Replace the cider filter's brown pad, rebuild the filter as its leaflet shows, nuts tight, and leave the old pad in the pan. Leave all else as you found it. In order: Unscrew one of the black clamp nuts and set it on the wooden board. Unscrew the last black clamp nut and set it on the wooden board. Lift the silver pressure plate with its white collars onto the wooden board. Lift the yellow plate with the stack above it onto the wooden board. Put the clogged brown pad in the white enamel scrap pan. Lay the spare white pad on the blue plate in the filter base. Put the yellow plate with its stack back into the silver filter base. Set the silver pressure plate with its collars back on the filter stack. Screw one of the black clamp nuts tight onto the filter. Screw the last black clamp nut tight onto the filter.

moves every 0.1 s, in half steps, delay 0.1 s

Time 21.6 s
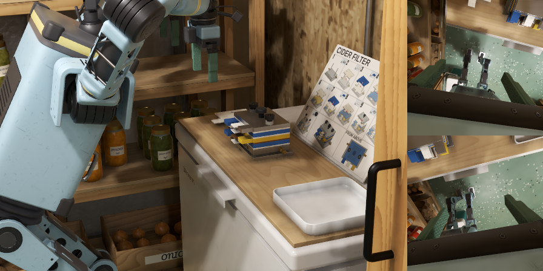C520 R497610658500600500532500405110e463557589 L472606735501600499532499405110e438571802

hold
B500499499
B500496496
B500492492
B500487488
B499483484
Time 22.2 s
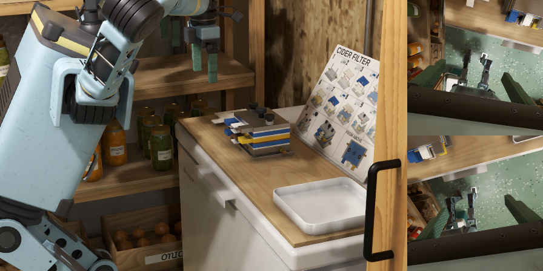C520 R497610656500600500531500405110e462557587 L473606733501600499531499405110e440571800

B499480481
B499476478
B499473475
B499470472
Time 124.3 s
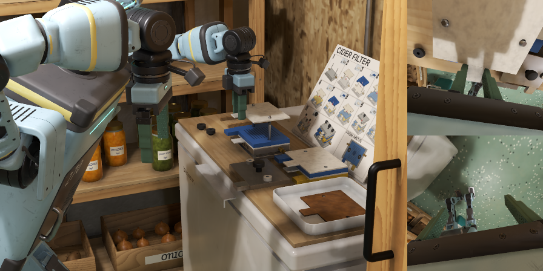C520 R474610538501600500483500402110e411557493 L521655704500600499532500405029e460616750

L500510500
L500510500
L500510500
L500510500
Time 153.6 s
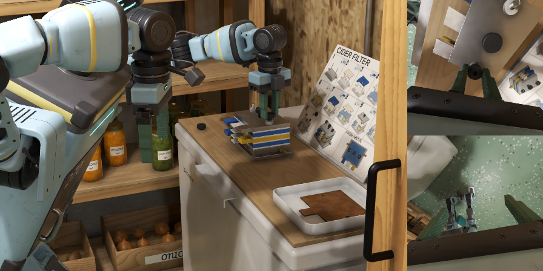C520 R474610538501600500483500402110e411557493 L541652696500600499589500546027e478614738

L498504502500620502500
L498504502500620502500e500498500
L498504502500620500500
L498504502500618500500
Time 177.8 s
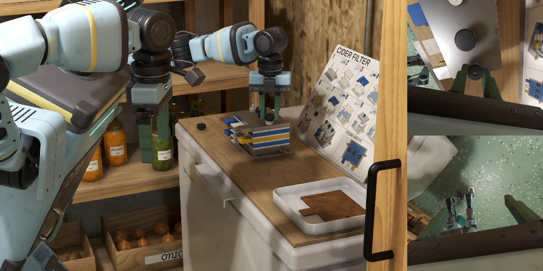C520 R474610538500600500483500402110e411557493 L541654696500600500599500484028e478615738

L498500502500616500500
L498500502500620500500e500496500
L498500502498620500500
L498500502498620500500
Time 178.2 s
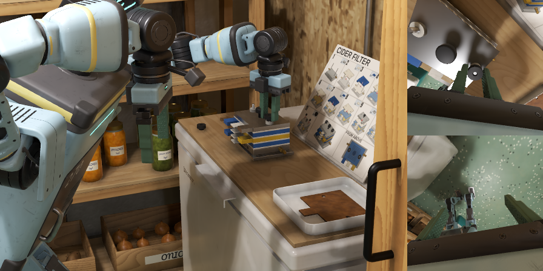C520 R474610538501600500483500402110e411557493 L541654696500600500560500420028e478615738

L498500502498622500500
L498500502498622500500e498498502
L498500502498620500500
L498500502498620502500
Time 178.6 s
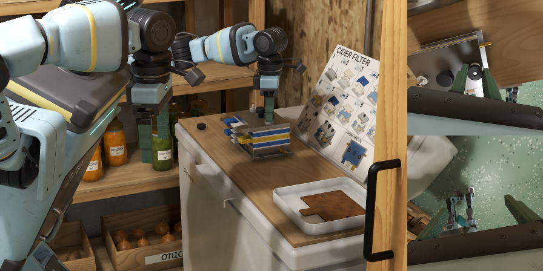C520 R474610538500600500483500402110e411557493 L541654696500600500475500403028e478615738

L498500502498622502500
L498500502498622502500e500498500
L498500502498620502500
L498500502498620502500
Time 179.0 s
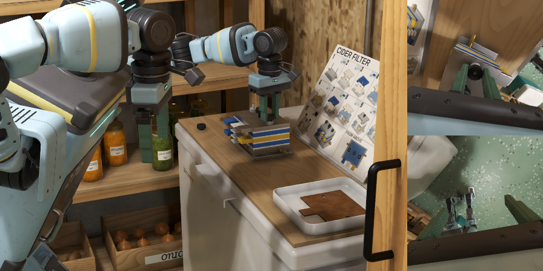C520 R474610538501600500483500402110e411557493 L541654696500600500409500458028e478616738

L499500504500622502500e500498500
L499500504500614502500
L499500504500572502500
L498500502500528502500
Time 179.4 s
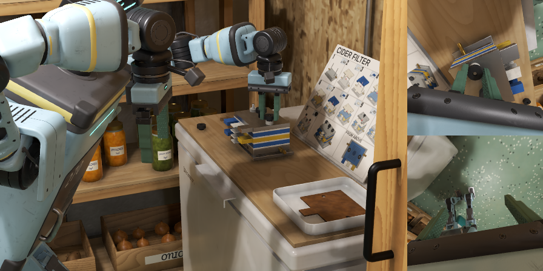C520 R474610538501600500483500402110e411557493 L541654696501600500409501541028e478615738

hold
hold
L498500502500532500500
L499500504500560502500
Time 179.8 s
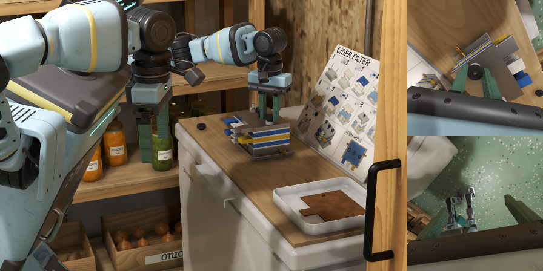C520 R474610538500600500483500402110e411557493 L541654696500600500414500551028e478616738

L498500502500572502500
L500500502500574500500e500496500
L498500502500574500500
L498500502500566500515
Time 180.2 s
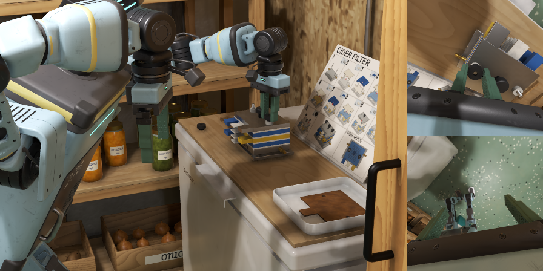C520 R474610538500600500483500402110e411557493 L541654696500600500447500585027e478616738

L498500502500542502500
L498500502500518502500
hold
hold
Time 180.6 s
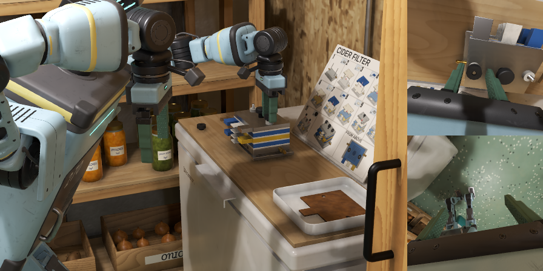C520 R474610538501600500483500402110e411557493 L541654696500600500475500597042e478616738

hold
L498488498
L498474500500498500504
L500452500500478498500
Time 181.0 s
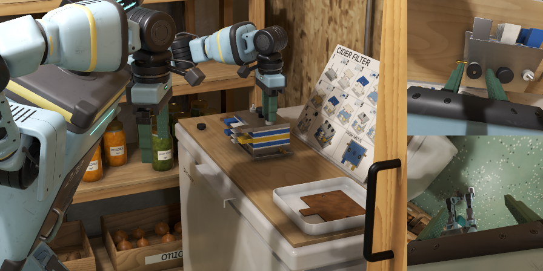C520 R474610538500600500483500402110e411557493 L541652696500600500476500597042e478616738

L498436502500454498500
L491436509500430500500e500476500
L485450519500410502500e490480504
L474470530502402502500e478488516
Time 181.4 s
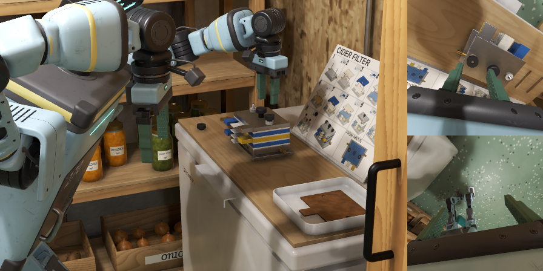C520 R474610538501600500483500402110e411557493 L540640697500600500439500580046e479612737

L468490539502400500500
L459512551500400500500
L452530556500400500500
L447542561500400500500
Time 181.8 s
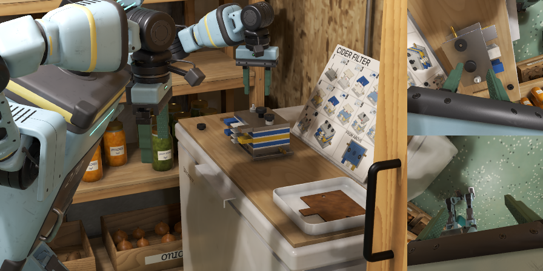C520 R474610538500600500483500402110e411557493 L532639707500600500401500517046e471612743

L445544563500400500500
L445544563500400502500
L445546563500398502500
L447546563500400500500
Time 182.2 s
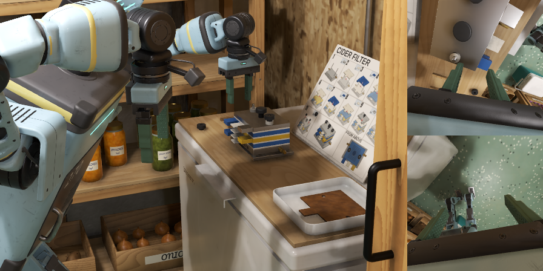C520 R474610538501600500483500402110e411557493 L520649720500600500417500445046e455616752

L447544563500400500500
L445544563500400500500e422510516
L445546563502400500500e425512512
L445546563500400502500e426508508
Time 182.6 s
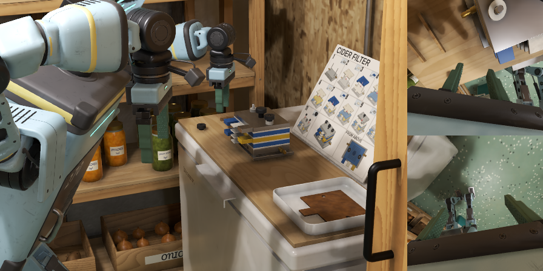C520 R474610538500600500483500402110e411558493 L508659734500600500477500403046e437618756

L447544561500400500500e426502504
L450542558500406500500e431502501
L455538552500416500500e447506498
L468526539500438500500
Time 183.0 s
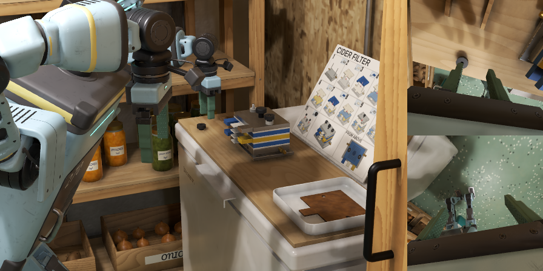C520 R474610538501600500483500402110e411558493 L497668747500600500547500412046e422619757

L480516525500462500500
L490508512500484502500
hold
L502500498500500500500
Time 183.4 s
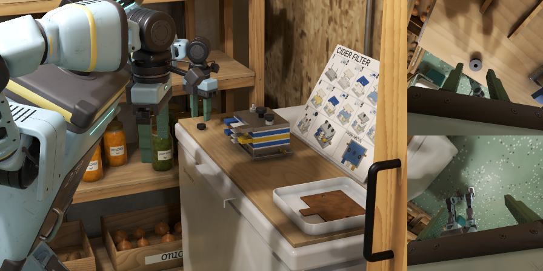C520 R474610538501600500483500402110e411557493 L493671752500600500568500426046e416619757

hold
L500500500
hold
L500506500
L500516500
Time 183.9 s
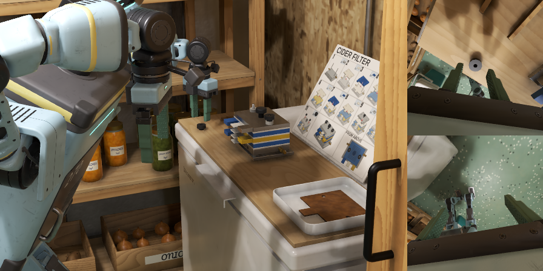C520 R474610538501600500483500402110e411557493 L493672752500600500568500426046e416619757

L500526500
L500532500
L502528500
L500518500
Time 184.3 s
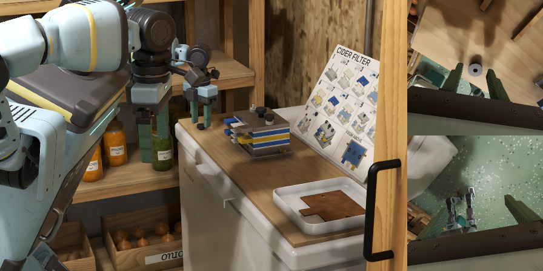C520 R474610538501600500483500402110e411557493 L493677752500600499568500426046e416619757

L500508500
hold
hold
L500500500500500500460
L500500500500500500460
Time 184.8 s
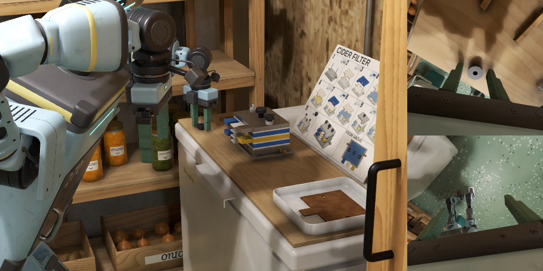C520 R474610538501600500483500402110e411557493 L493679752500600500568500426046e416619757

L500500500500500500460
L500500500500500500468
hold
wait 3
L500486500500496500500
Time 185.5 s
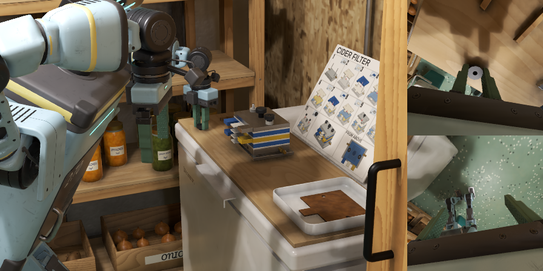C520 R474610538501600500483500402110e411557493 L493679752500600500568500426026e416619757

L502470498502488500500
L511450490502466500500
L525434482500442500500e533506503
L547430466500424500500e557502501
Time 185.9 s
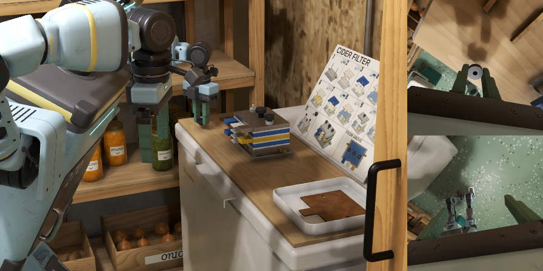C520 R474610538501600500483500402110e411557493 L494673751500600500576500435026e417618757

L566436453500418500500e581496501
L572442444500416502500
L578438443500414500500
L576442443502414500500
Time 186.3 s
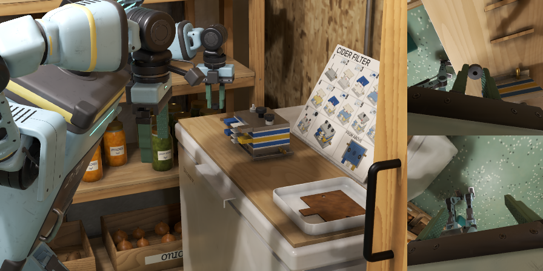C520 R474610538501600500483500402110e411557493 L507658742500600500599500489026e432618757

L576442443502416500500
L574446446500416500500
L569456449500422500500
L552486459502440500500
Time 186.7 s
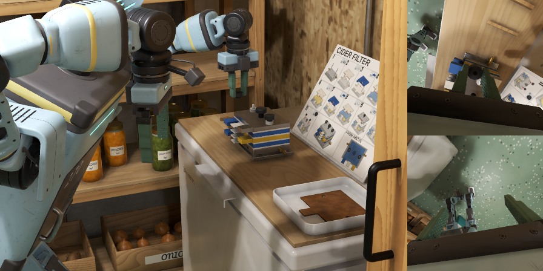C520 R474610538500600500483500402110e411557493 L523646730500600500586501550026e454616752

L534516474502460498500
L517530489500480498500
L505528495500492500500
L500516500500498500500
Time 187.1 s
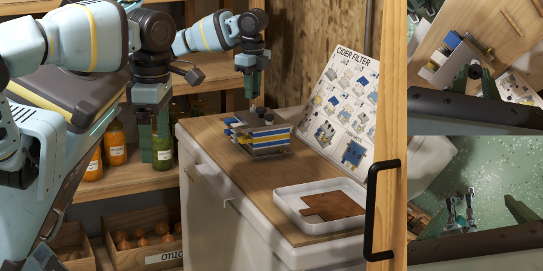C520 R474610538500600500483500402110e411557493 L532647723500600500566500575026e462616748

hold
L500500500
hold
hold
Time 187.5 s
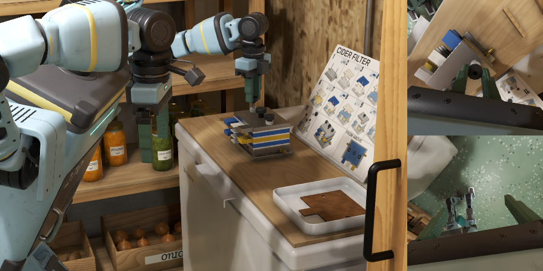C520 R474610538501600500483500402110e411557493 L532649723500600500565500576026e462616749

hold
L502502502
L502506502
L500510502
L500510500
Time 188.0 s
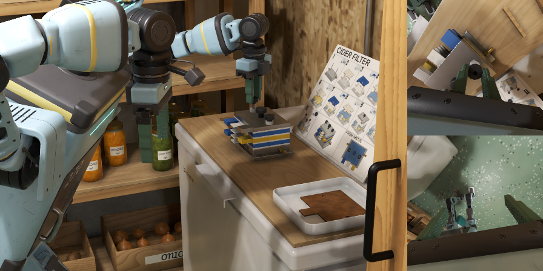C520 R474610538501600500483500402110e411557493 L532650723500600500565500576026e462616748

L500510500
L500512500
L500510500
hold
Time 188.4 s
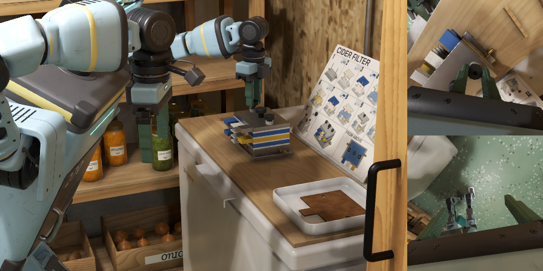C520 R474610538501600500483500402110e411557493 L532652723500600500565500576026e462617749

hold
L500502502500548500500e498496502
L500504502500598500500
L500504502500618500500
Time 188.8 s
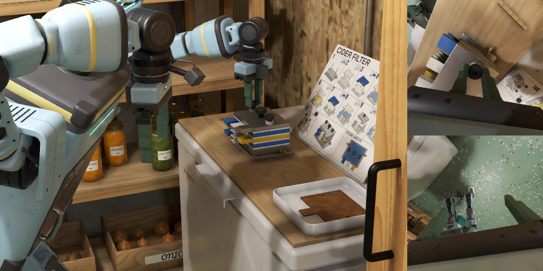C520 R474610538501600500483500402110e411557493 L532652723500600500581500558026e461616749

L500504502498618500500
L500504502498618500500
L500504502498620500500e500496502
L500504502498620500500
